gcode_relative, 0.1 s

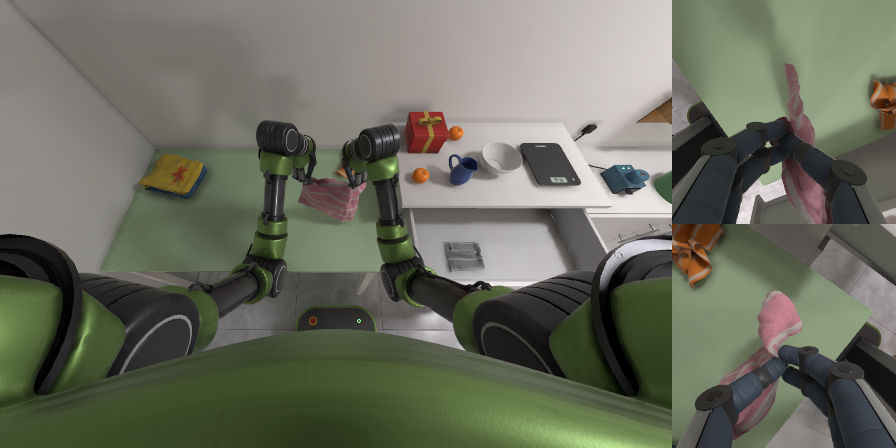R 540 -57 1080, 1 1 -100, -81 -59 -1, 0, tips 0 -7 145, 12 3 146, -12 4 147. L 555 95 1080, 0 0 -100, 84 -54 0, 0, tips 0 4 145, 12 -6 147, -12 -1 146. Base. Head 0 64. Camera 91 -3 1684, 44 0 -90, 0 -100 0

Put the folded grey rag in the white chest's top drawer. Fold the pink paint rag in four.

T1 G91 G1 X1.4 Y0.7 Z-0.7 A0.0 B0.0 C0.0 S0.5
T2 G91 G1 X1.4 Y0.7 Z-0.8
